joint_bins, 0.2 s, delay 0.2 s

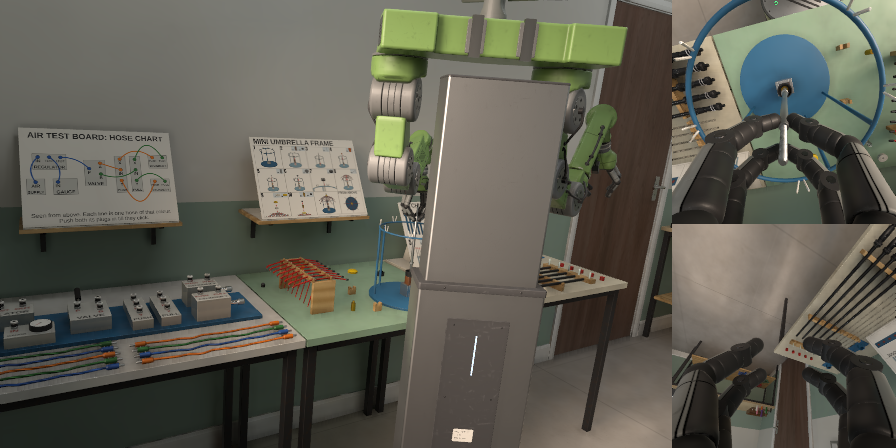R joints 43 -6 63 87 116 153 14, 429 -519 438, 35 -31 -88, 53 84 -9, 39, tips 18 -28 147, 18 27 146, -18 27 146, -18 -27 146. L joints -18 5 57 51 121 147 65, 533 46 286, 0 -1 -100, -28 96 -1, 4, tips 19 9 146, 18 -10 145, -18 -6 146, -18 4 146. Torso joints 806. Base. Camera -1236 337 639, 98 -1 -22, 0 -100 7

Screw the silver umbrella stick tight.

128 128 128 128 128 128 128 80 128 128 128 128 128 128 128 128 128 128 128 128 125 122 142 115 135 118 48 0 128 128 128 128 128 128 128 128 128 128 128 128 128 128 128 128
